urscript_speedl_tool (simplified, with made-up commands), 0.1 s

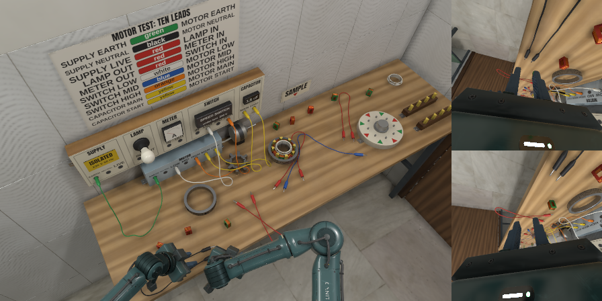R 24 1143 371, 26 81 52, -89 0 45, 26. L -126 1170 361, 46 82 34, -57 -1 82, 26. Base. Camera 1288, -1 83 56, 100 1 0

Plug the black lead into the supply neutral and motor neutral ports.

right: speedl(in_tool([0.004, 0.004, -0.003, 0.00, 0.00, 0.00]), a=5)
right: rq_move(196)
left: speedl(in_tool([0.010, -0.007, 0.218, -0.04, 0.00, -0.05]), a=5)
left: rq_move(196)
set_base([0.000, 0.000, 0.00])
